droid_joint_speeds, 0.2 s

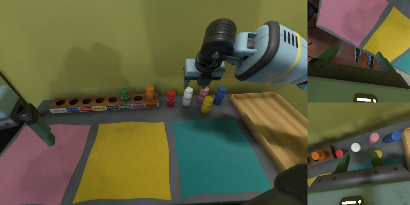R joints 117 57 -73 113 -113 96 -107, 560 -316 120, 39 -16 -91, -37 -93 0, 56. L joints 142 44 -88 116 -71 97 -106, 437 176 179, 0 0 -100, 0 -100 0, 110. Torso joints 318. Base. Head -20 43. Camera 219 -29 424, 69 -25 -68, -35 -94 0

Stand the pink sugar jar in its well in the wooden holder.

[-0.11, 0.32, 0.02, -0.02, -0.03, -0.17, -0.23, 0.49, 0.00, 0.00, 0.00, 0.00, 0.00, 0.00, 0.00, 0.00, 0.000, 0.000, 0.000, 0.00, 0.00, 0.00]
